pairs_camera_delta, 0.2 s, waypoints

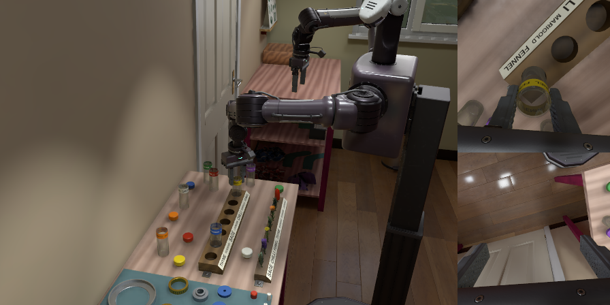R 294 -283 1807, -1 90 44, -41 40 -82, 110. L 30 106 1626, -1 90 44, -89 19 -41, 36. Base. Camera 912, 1 -90 -44

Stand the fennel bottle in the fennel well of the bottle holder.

R: position x=+0 y=+0 z=-1 rotation rx=+0.1 ry=+0.0 rz=+0.0 | L: position x=+0 y=+1 z=+1 rotation rx=+0.4 ry=+0.4 rz=+0.1 grip=+20 | base forward=+1 left=+0 turn_left=+0.0
